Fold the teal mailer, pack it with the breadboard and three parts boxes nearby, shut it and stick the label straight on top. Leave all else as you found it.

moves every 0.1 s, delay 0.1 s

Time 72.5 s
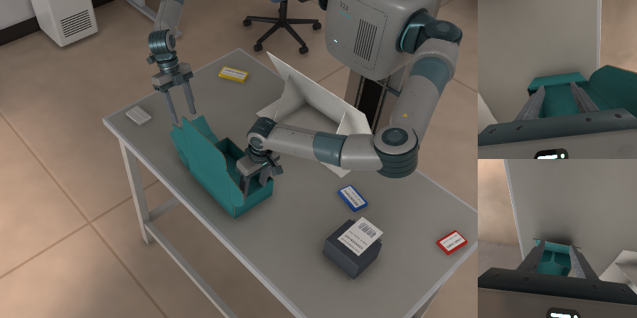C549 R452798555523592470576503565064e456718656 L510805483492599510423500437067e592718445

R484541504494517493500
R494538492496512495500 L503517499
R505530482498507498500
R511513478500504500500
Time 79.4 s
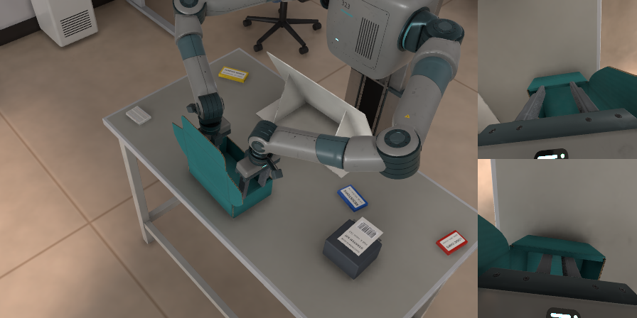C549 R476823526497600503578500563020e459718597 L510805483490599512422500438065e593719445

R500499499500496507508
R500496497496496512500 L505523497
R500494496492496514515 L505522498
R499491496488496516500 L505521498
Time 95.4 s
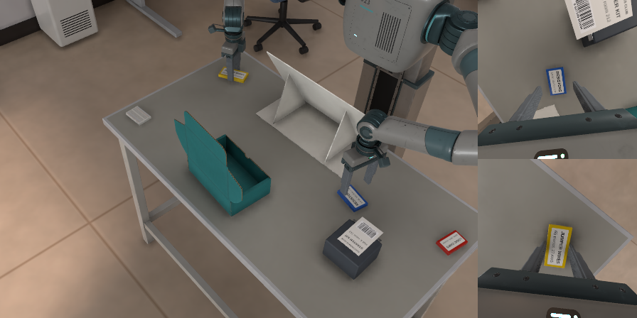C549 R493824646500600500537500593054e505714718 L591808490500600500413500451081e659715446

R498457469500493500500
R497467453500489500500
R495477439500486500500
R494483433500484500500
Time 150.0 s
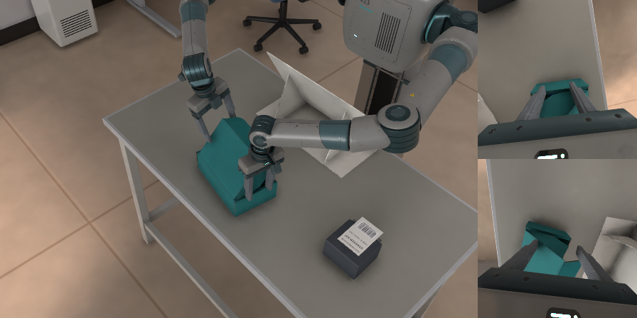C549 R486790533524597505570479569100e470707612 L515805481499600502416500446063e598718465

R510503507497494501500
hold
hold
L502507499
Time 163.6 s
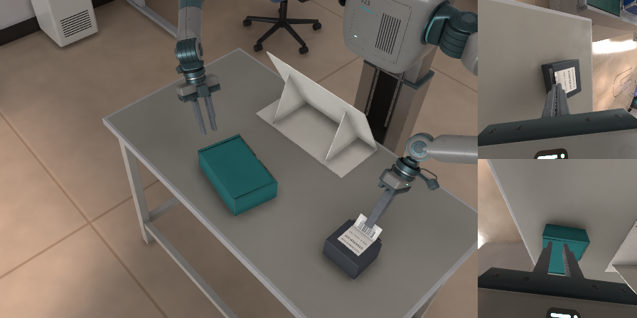C549 R475793533521591463586500551027e467713641 L593801448458582461440443444001e699718453

hold
hold
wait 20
L497491497
L494484495
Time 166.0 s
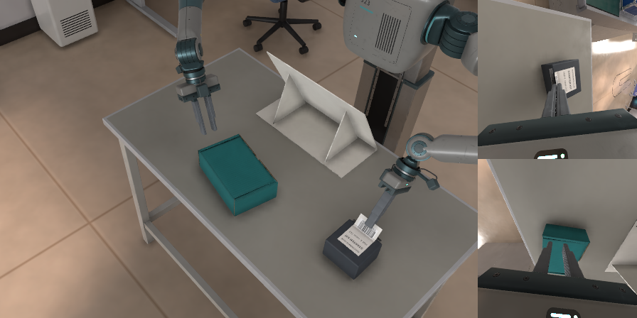C549 R475793533521591463586500551027e467713641 L593801448458582461440443444001e699717453

L491477492
L490476491e493487497
L490474491
L489472491
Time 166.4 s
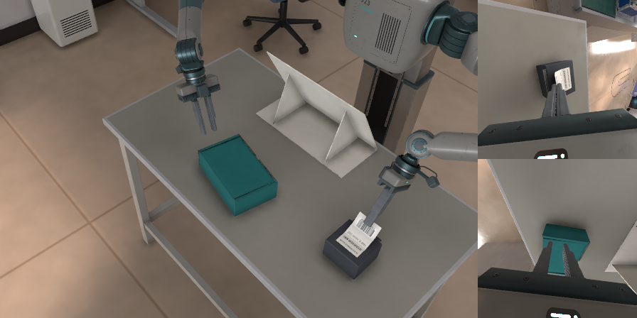C549 R475793533521591463586500551027e467713641 L590795446458582461440442444000e698715452

L489470491
L487467492
L481463501500501500500
L473462512
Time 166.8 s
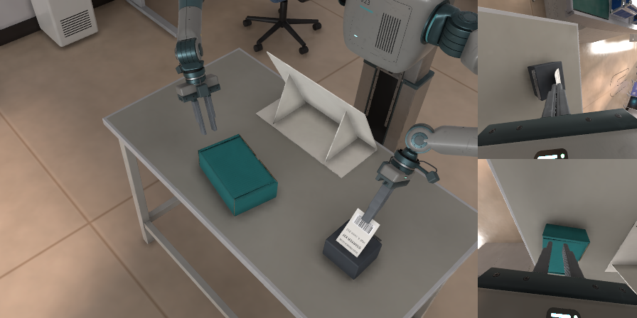C549 R475793533521591463586500551027e467713641 L587786443458582461440442445000e696711452

L461472526500502500500e454484487
L451485537500503500500
L444494543500504500500
L442498545500504500500
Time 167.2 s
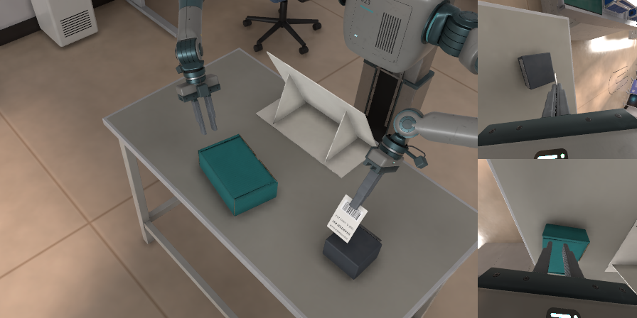C549 R475793533521591463586500551027e467712641 L575777449457582462439443446000e684706448

L442499546500504500500e420499495
L442500546500504500500e419499500
L442500546500505500500e420499505
L442500547500505501500e423499509
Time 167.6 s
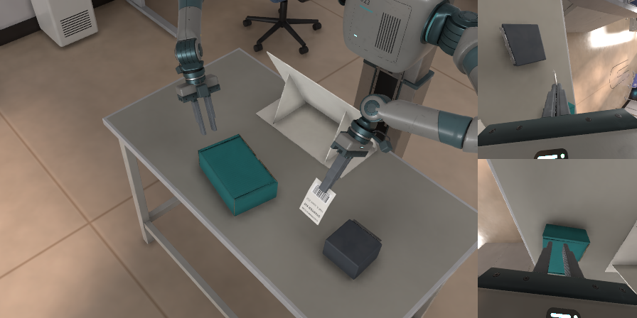C549 R475793533521591463586500551027e467712641 L556777463456582464436443448000e658705445

L442499546500505501500e424500514
L442500546500504501500
L442500546500504500500
L442500546500504500500
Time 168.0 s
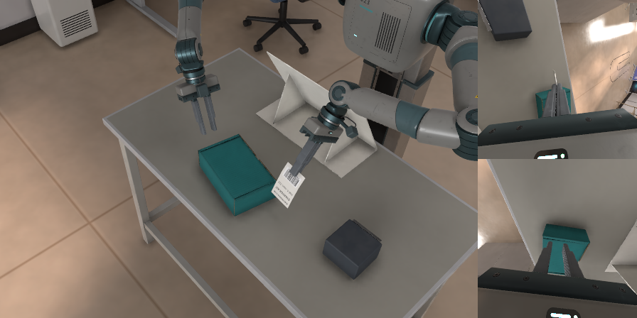C549 R475793533521591463586500551027e467712641 L536777477454582466434443452000e633705449

L442499546500504501500
L443499546500504501500e436503532
L443500546500505501500
L443500546500505501500
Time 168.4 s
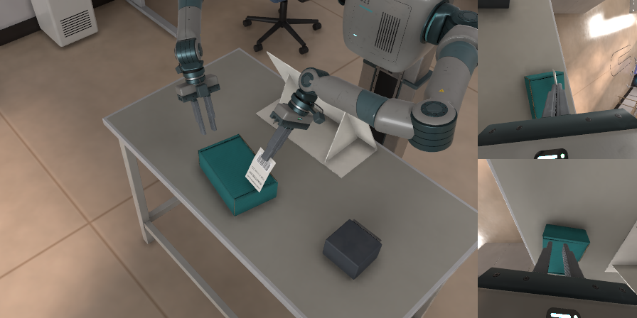C549 R475793534521591463586500551027e467712641 L517777492453582468432443454000e611707457

L443499546500505501500
L446499543500504501500
L462499531
L480499517
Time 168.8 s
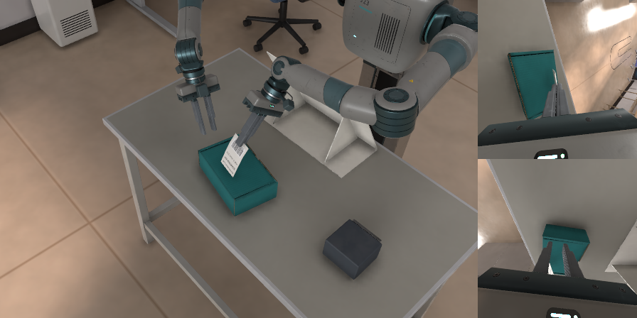C549 R475793534521591463586500551027e467713641 L497778507451582471429443458000e592708469

L494499506
hold
hold
hold
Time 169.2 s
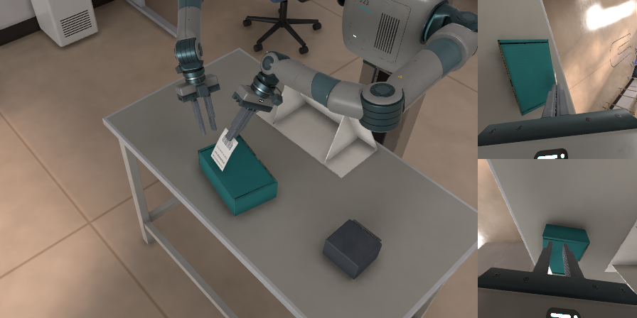C549 R475793533521591463586500551027e467713641 L492778511450582471429443459000e587708473

hold
R501499501 L502505501
L503512501
L506517502
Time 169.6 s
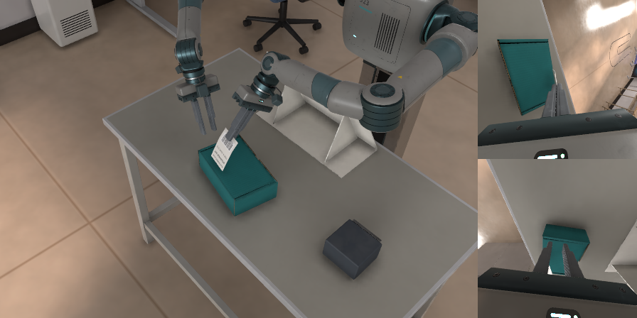C549 R475793534521591463586500551027e467713641 L492778511450582471429442459000e587709473

L509519504
L514520507
R502499499 L518520509e501513500
R504500495 L520522510e502513499
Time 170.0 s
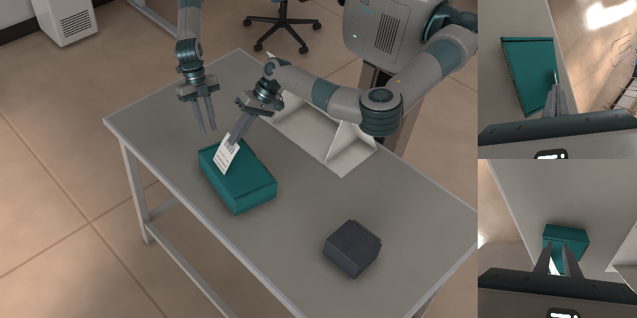C549 R475793534521591463586500551027e467713641 L494784512450582471429442459000e588713473

R508502489 L519524510
R514506480 L516527508
R518508471 L513528506
R521510465500501500500e501505462 L510526504
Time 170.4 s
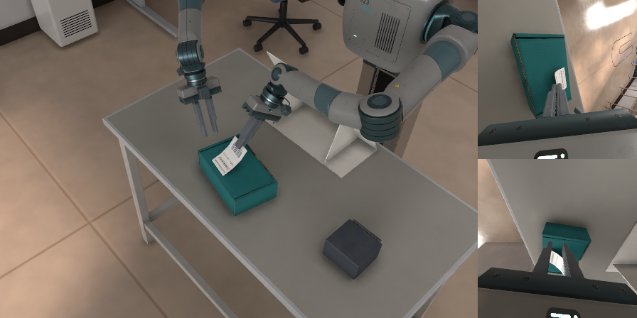C549 R477794531521591463586500551027e467713638 L500792515450582471429442459000e588717473

R523511461e502504458 L507522503
R526512458 L504514502
R526513457
R524514461
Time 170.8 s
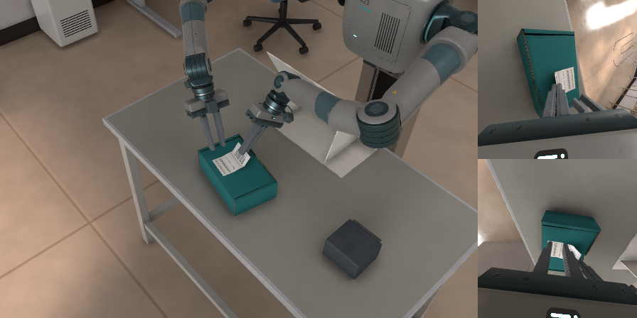C549 R483798519521591463587500550027e467714626 L502800516450582471429442459000e589723473

R520514469
R513513480
R508511490
hold
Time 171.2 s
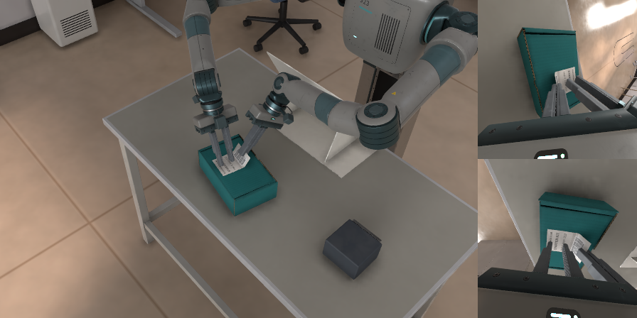C549 R490802508521591464587500550027e469717614 L502801516450582471429442459000e589723474

R502503499
hold
hold
hold
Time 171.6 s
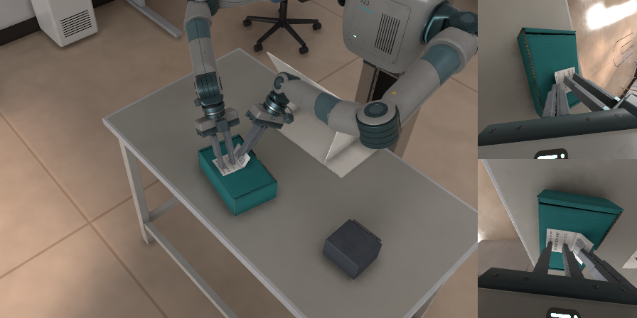C549 R491804507521591463587500550027e470718613 L502800516450582471430442459000e589723474

L501499500500500500511
hold
hold
hold
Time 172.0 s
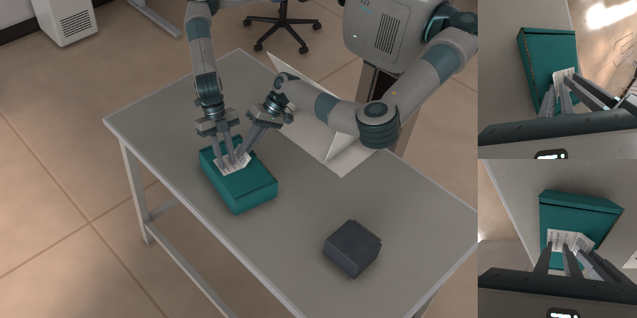C549 R491804507521591463587500550026e470718613 L502801517450582471430442459012e588724474

L501499500500500500511
hold
hold
hold
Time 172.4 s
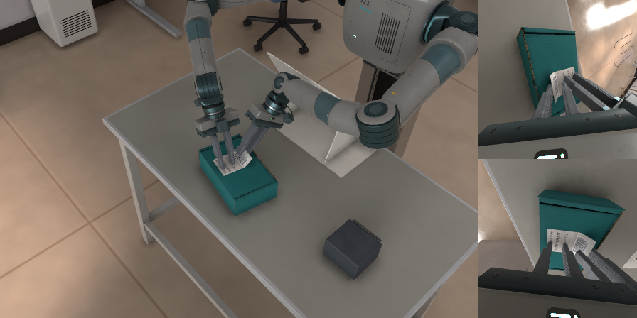C549 R491804507521591463587500550026e470718613 L502801517450582471429442459023e588723474

L505499501
L511499505
L519498509500500500506
L526495514
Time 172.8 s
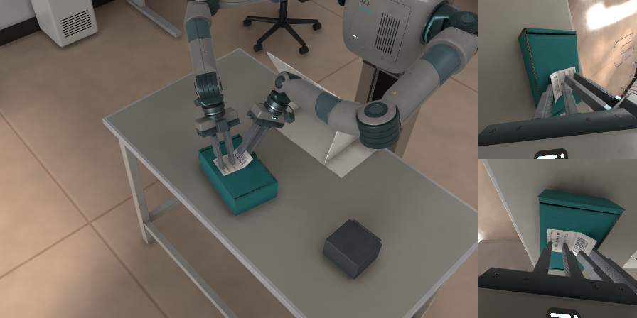C549 R491804507521591463587500550026e470718613 L503800517450582471429442459026e589724474

L534488518500500500507
L541480522e502490497
L538479521
L526485514
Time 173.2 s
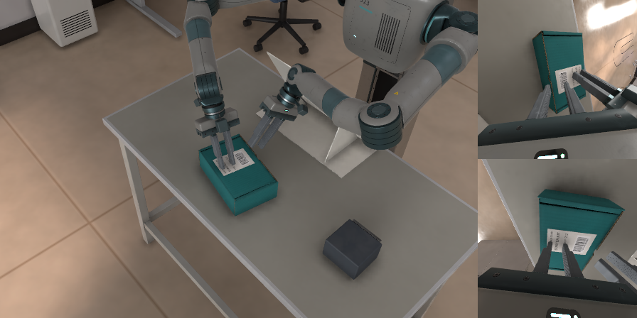C549 R491804507521591463587500550026e470718613 L514796524450582471430442459036e590723472

hold
hold
hold
hold
hold
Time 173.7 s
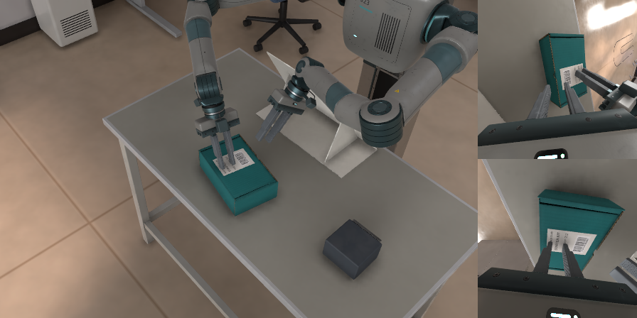C549 R491804507521591463587500550026e470718613 L519794526450582471429442459036e590721472

hold
L502499499
hold
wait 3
R512496506 L512495485504501498509
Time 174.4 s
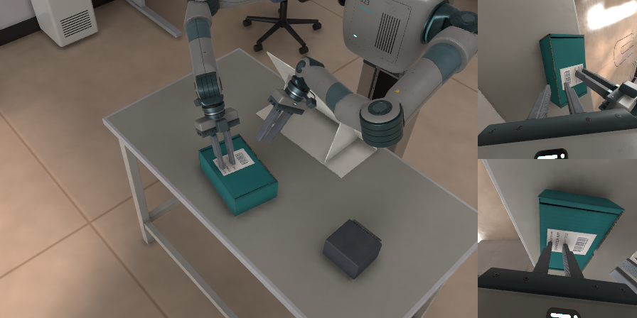C549 R491804507521591463587500550026e470718613 L519794526450582471429442459036e590721472

R522491512 L524491470507503497516
R530492516 L533487457510504496500
R531496516 L538485453511504495509
R523503512 L538484453511504495500e573479459
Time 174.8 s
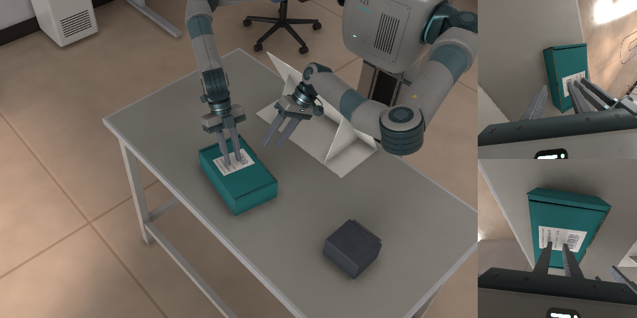C549 R497802510521591463587501550027e469717615 L526792517453585479426448457061e600718464

R512507508 L535485456511504495500
R505507504 L524489469
L514493483505501498500
hold
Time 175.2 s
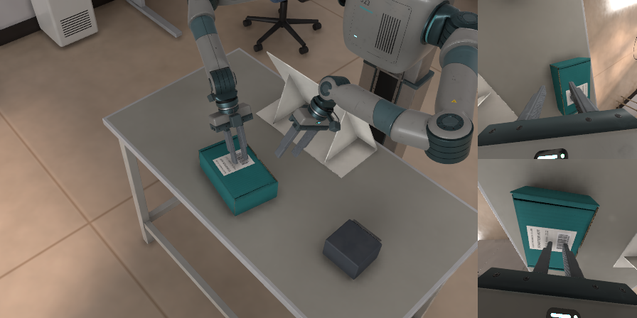C549 R501804512521591463587500550027e469717617 L536787504456589490422457455061e623712452

hold
hold
hold
R499482506502500500505e499488502
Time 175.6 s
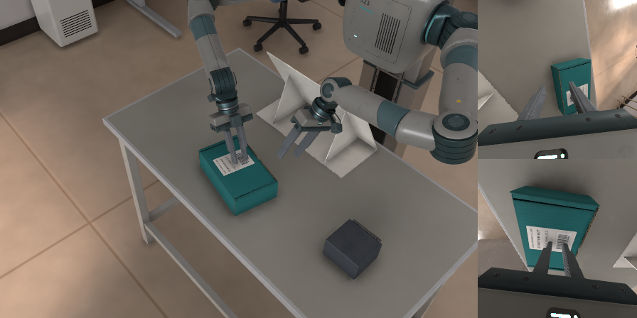C549 R501804512521590463587501550027e469718617 L537787503457590491422458454061e626711451

R497464513503500501519e498475506
R492451524506500503500
R490450535509500505514
R487453543511500506500
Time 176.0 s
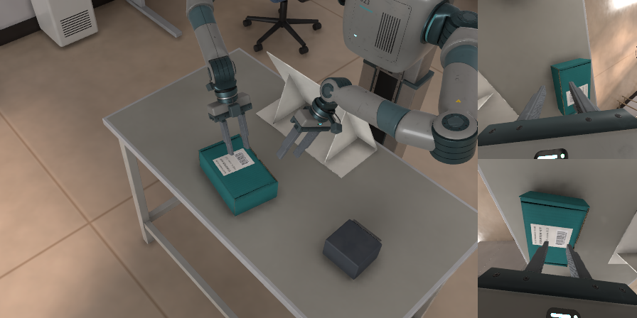C549 R499794517519592467587500550059e468711619 L537787503457590491422458454061e626711451

R487457543511500506500
R490469532
R495482518505499502500
hold
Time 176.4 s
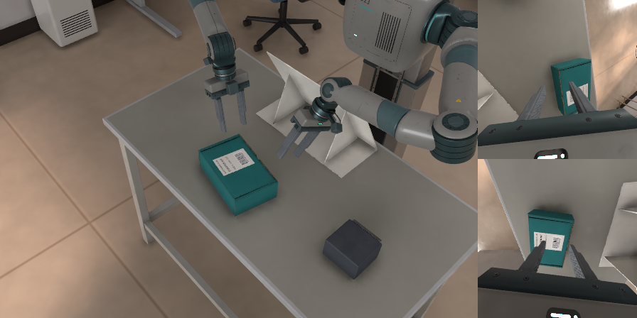C549 R495782529513596476587500550060e468700627 L537787503457590491422458454061e626711451

hold
hold
hold
hold
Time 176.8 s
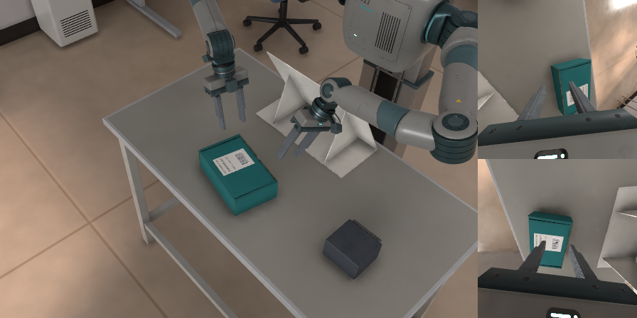C549 R494781530513597478586500551060e468699627 L537787503457590491422458454061e626711451

hold
hold
hold
hold
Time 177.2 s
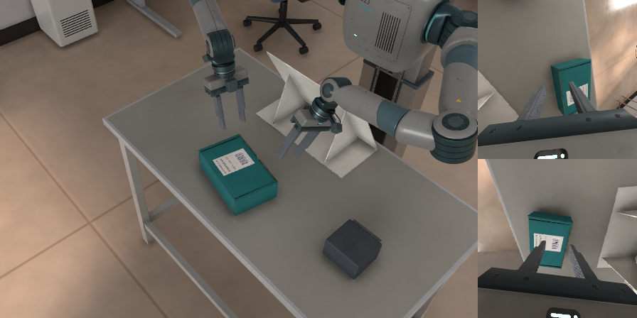C549 R494781530513597478586500551060e468699627 L537787503457590491422458454061e626711451

hold
hold
hold
hold
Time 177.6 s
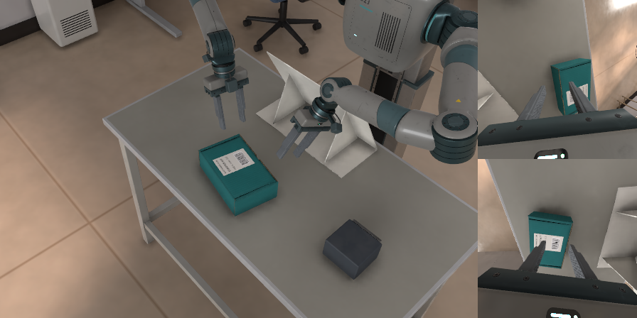C549 R494781530513597478586500551060e468699627 L537787503457590491422458454061e626711451

done
